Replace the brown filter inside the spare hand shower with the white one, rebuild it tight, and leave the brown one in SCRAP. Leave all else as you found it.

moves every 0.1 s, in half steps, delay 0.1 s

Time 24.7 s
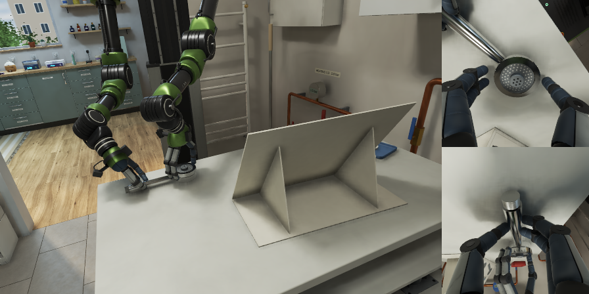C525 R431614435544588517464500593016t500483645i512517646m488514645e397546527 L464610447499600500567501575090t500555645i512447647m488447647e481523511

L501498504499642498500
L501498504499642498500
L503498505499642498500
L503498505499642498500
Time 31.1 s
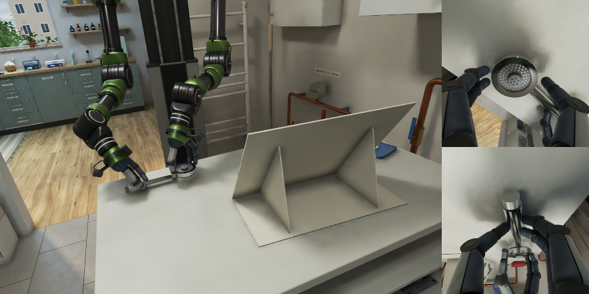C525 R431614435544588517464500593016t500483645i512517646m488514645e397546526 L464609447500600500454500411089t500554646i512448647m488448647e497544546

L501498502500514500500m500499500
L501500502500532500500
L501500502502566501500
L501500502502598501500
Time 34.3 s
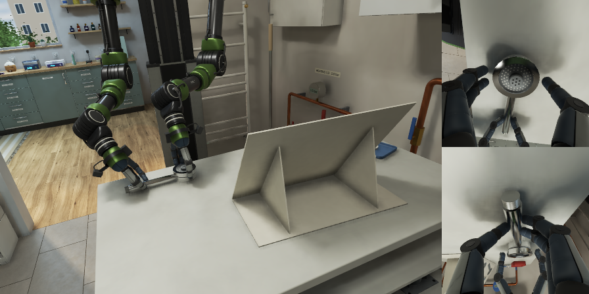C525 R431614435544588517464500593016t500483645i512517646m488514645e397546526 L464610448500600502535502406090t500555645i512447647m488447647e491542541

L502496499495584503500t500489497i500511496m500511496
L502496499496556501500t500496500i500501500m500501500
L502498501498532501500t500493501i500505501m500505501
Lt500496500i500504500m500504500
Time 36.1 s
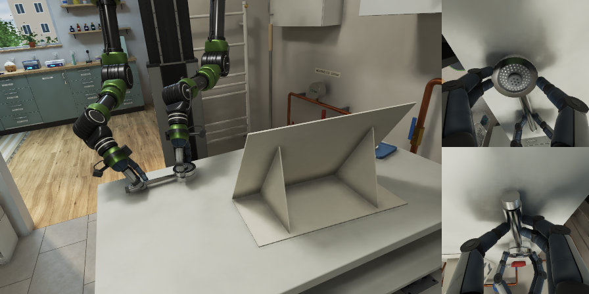C525 R431614435544588517464500593016t500483645i512517646m488514645e397546526 L464610448500600501506501400069t500543644i512457645m488457645e494544545

L500496500499360498500
L501496498499356498500
L501496498499356498500
L501496498499356498500i500508499
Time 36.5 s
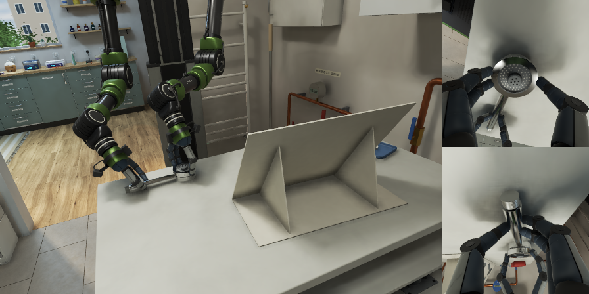C525 R431614435544588517464500593016t500483645i512517646m488514645e397546526 L464610448499600501572501430069t500543644i512457645m488457645e488541537

L500496500501356498500
L499496502501356498500t500490499
Rt500515494i500485494m500491497 L499496502502356499500
Rt500517493i500483493m500489496 L501496502502358501500
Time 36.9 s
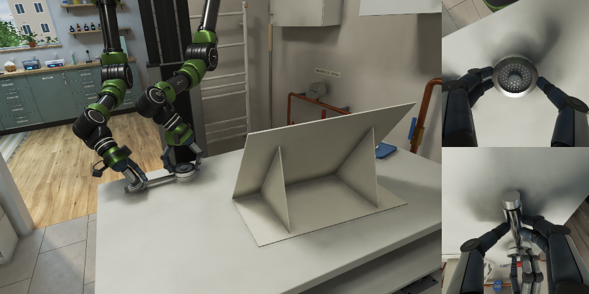C525 R431614435544588517464500593016t500483645i512517646m488514645e397546526 L464610447499600499600501503069t500544644i512457645m488458645e482533524

Rt500519492i500482492m500487495 L501494502502358501500
L501494502502356501500
L501494502501356502500i500507500m500506500
L501496504501356502500
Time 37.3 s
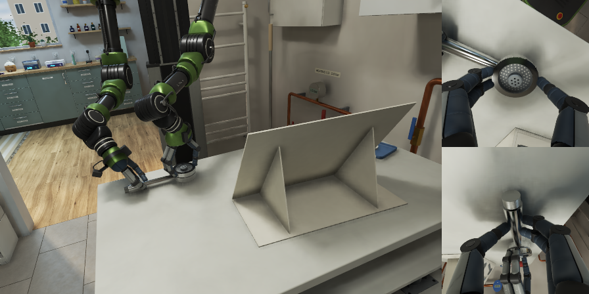C525 R431614435544588517464501593015t500483645i512517646m488514645e397546527 L464610447501600499561500579069t500544644i512458645m488458645e482522509

L501496504501356504500
L501496504501356504500
L501496504501356502500
L501496504501356502500
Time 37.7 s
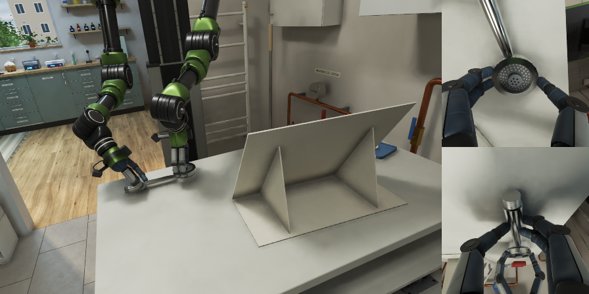C525 R431614435544588517464501593015t500483645i512517646m488514645e397546527 L464609447501600499486501599069t500544644i512457645m488458645e488524510

L501496504501356502500
L501496504501356502500
L501496504499358502500
L500496506499358502500
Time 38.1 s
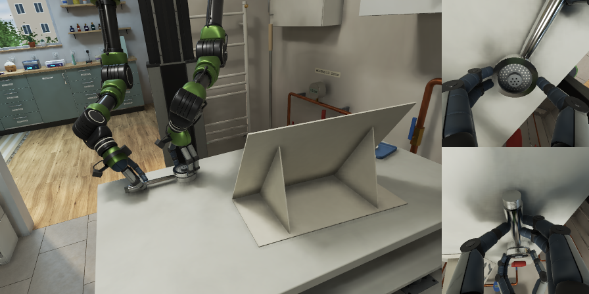C525 R431614435544588517464501593015t500483645i512517646m488514645e397546527 L464609447501600500426501567069t500543644i512457645m488457645e493531518

L500496506499358502500
L500496506499356502500
L501496504498356501500
L501496504498358501500
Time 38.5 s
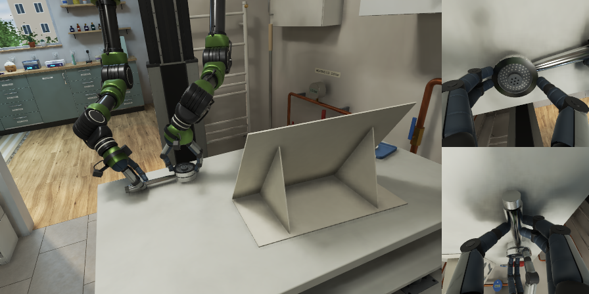C525 R431614435544588517464500593015t500483645i512517646m488514645e397546527 L464609447501600501401501485069t500543644i512457645m488457645e497541535

Rt500517493i500483493m500490496 L499496502498362501500
Rt500519492i500481492m500488495 L499496502496384501500
L500496500496412501500
Rt500516493i500483493m500490496 L500490500496448499500
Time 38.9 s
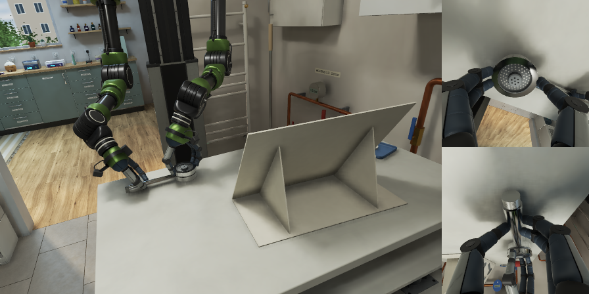C525 R431614435544588517464500593015t500483645i512517646m488514645e397546526 L464609448500600502431501427069t500543644i512457645m488457645e497544543

Rt500512496i500486495m500493498 L499486502498474499500
hold
hold
Rm500492497
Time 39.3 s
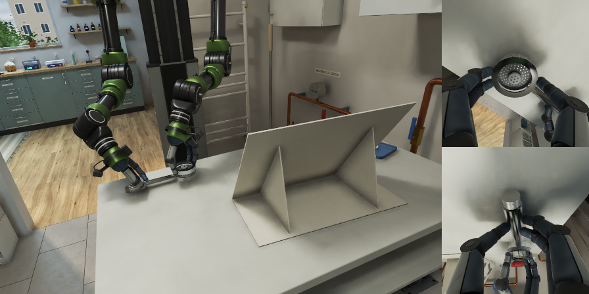C525 R431614435544588517464500593016t500483645i512517646m488514645e397546526 L464607447500600500450500413069t500543644i512457645m488457645e497544546

hold
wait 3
L504476499
L515458492
L537454471500506500500
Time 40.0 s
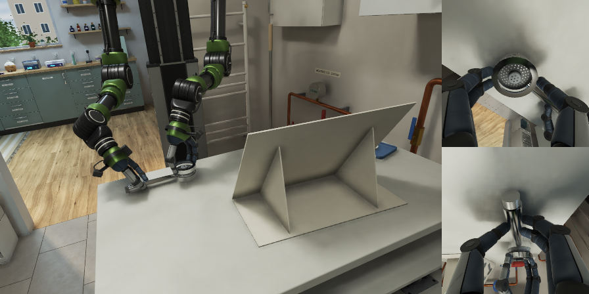C525 R431614435544588517464500593016t500483645i512517646m488514645e397546526 L464607447500600500450500413069t500543644i512457645m488457645e497544546

L561464453500510500500
L580480437500516500500
L587496433500518500500
L577526441500514500500
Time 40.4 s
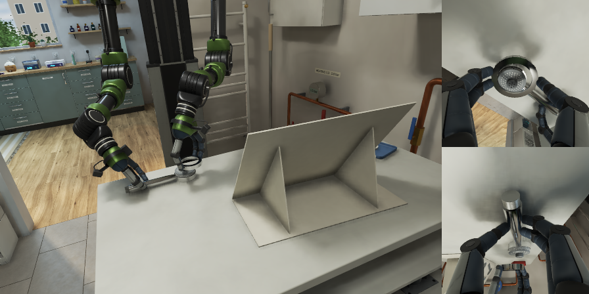C525 R431614435544588517464501593016t500483645i512517646m488514645e397546526 L472601441500600500446500416069t500543644i512457645m488457645e498543541

Ri500487495m500493498 L561556455
Rt500514495i500485494m500491497 L536574475500504500500
Rt500517493i500483493m500490496 L518574488
Rt500512496i500487495m500493498 L507556498
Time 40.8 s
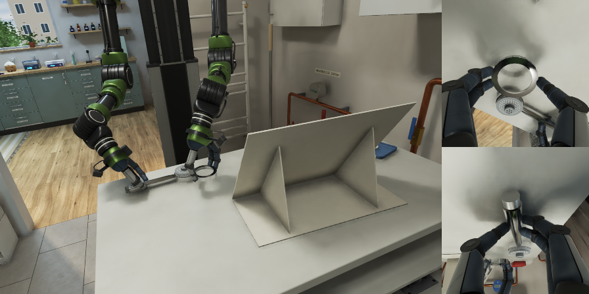C525 R431614435544588517464500593016t500483645i512517646m488514645e397546527 L482607433500600501441501419069t500543644i512457645m488457645e501540532

L502536501t500492499i500506499m500506499
L501518502t500497500i500502500m500502500
Lt500501501i500499501m500499501
Lt500502501i500498501m500498501
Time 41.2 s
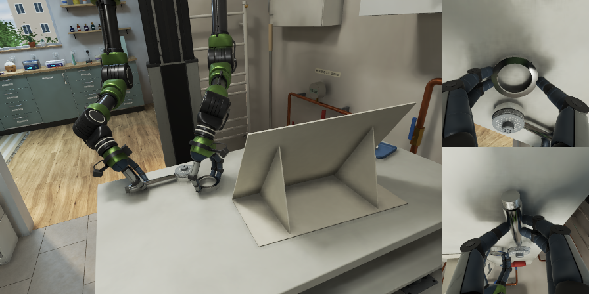C525 R431614435544588517464500593016t500483645i512517646m488514645e397546527 L483615432500600501441500420070t500544644i512456645m488457645e501539530

Lt500503501i500497501m500497501
Lt500504501i500496501m500496501
Lt500505500i500496500m500496500
Lt500504500i500497500m500497500
Lm500498500
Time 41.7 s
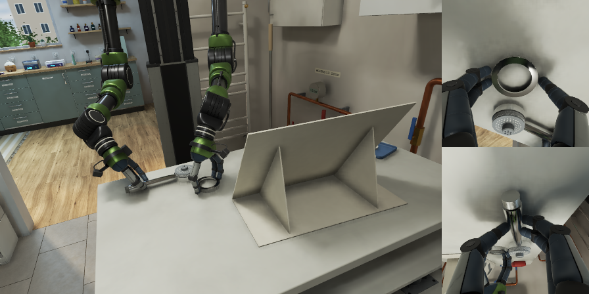C525 R431614435544588517464500593016t500483645i512517646m488514645e397546527 L483616432500600500441500420079t500549646i512452647m488452647e501539530

hold
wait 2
L499482502
L499464502
L499436502
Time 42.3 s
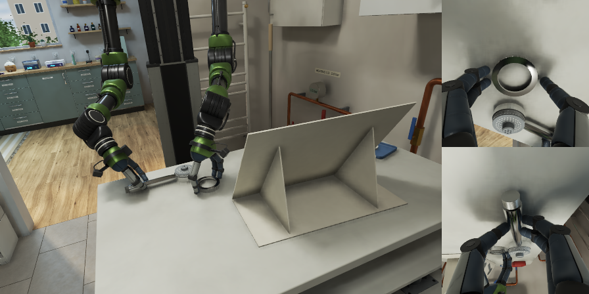C525 R431614435544588517464500593016t500483645i512517646m488514645e397546527 L483614432500600500441500420083t500551645i512450647m488451647e501539530

L496420507500502500500t500496500i500504500m500504500
L475422522501506498500t500488492i500512492m500512492
L448442544503514497500t500488491i500512491m500512491
L419466564503520497500t500486486i500513486m500513486
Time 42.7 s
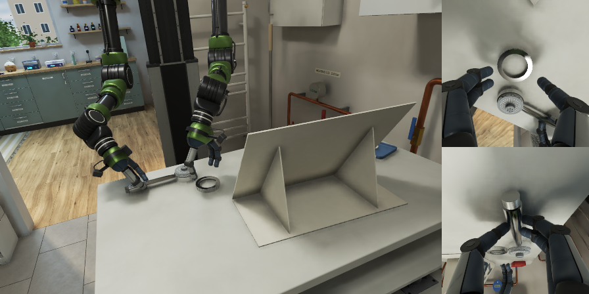C525 R431614435544588517464500593016t500483645i512517646m488514645e397546527 L480602435501600500438501421062t500541640i512462641m488462641e500541534

L404484575505524495500t500488490i500511490m500511490
L413496571505522497500t500489494i500510494m500510494
L432500556505516497500t500501500i500499500m500498500
L459500534502510499500t500495497i500504498m500504498
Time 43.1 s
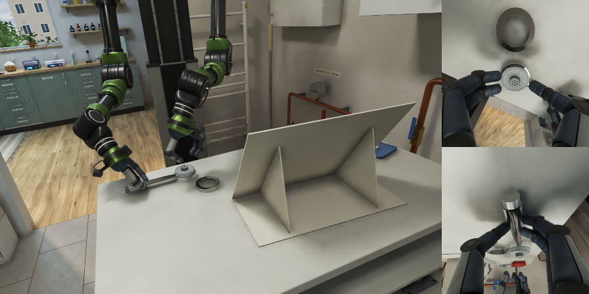C525 R431614435544588517464500593016t500483645i512517646m488514645e397546526 L466600445503600502429504429039t500529631i512472631m488472632e497543541

Lt500497499i500502499m500502499
Lt500494497i500505498m500505498
Lt500494497i500505498m500505498
Rt500514495i500486494m500492497 Lt500499500i500501500m500501500
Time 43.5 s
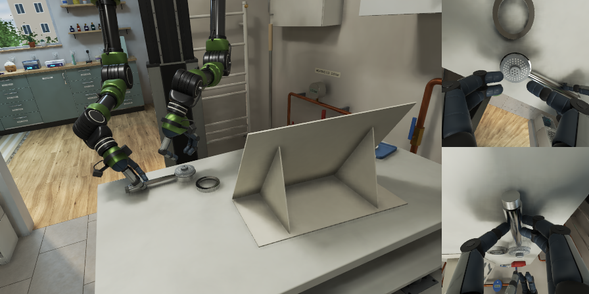C525 R431614435544588517464500593016t500483645i512517646m488514645e397546526 L464600447504600503428505431032t500525628i512475630m488475630e497543542

Rt500512495m500493497 Lt500498500i500502500m500502500
Rt500512496i500487495 Lt500502502i500499501m500499501
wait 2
L501520502
L503540503
L503556503
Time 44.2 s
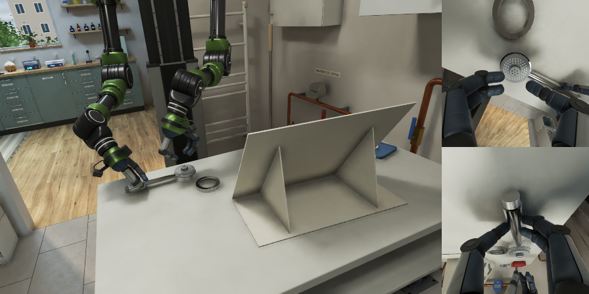C525 R431614435544588517464500593016t500483645i512517646m488514645e397546526 L463601447503600503428505431031t500524629i512476630m488476630e497543542

L503556503
L501546502
L501532502
hold
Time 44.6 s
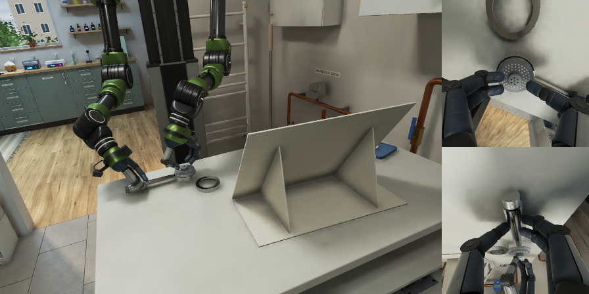C525 R431614435544588517464500593016t500483645i512517646m488514645e397546527 L464610447503600503428505431031t500524629i512476630m488476630e496543541

hold
hold
Lt500496500i500504500m500504500
Lt500490500i500511500m500511500
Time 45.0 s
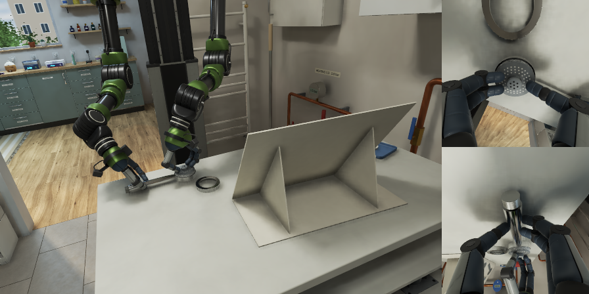C525 R431614435544588517464501593016t500483645i512517646m488514645e397546526 L464612447503600503428504431031t500524629i512476630m488476630e496543541

Lt500498500i500501500m500501500
Lt500497499i500502499m500503499
Lt500498499i500502499m500502499
Lt500496499m500504499
hold
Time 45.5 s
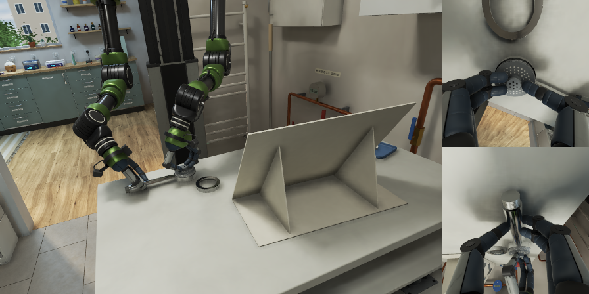C525 R431614435544588517464500593016t500483645i512517646m488514645e397546526 L464612447503600503428505431018t500517628i512482630m488482630e496543541

hold
Li500502500
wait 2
L499492502
L499480502
L501452502
L509428505
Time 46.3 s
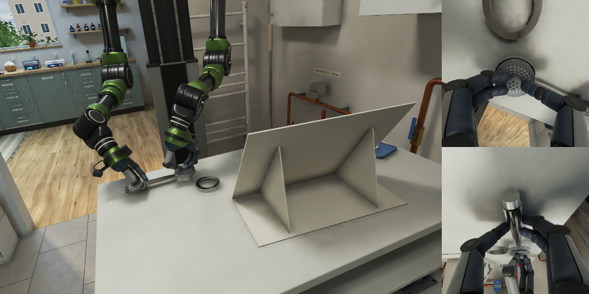C525 R431614435544588517464500593016t500483645i512517646m488514645e397546527 L464611447503600503428505431017t500517628i512483630m488483630e496543541

L541432516500498500500
L576450526
L603476533500496500500
L609498535500496500500
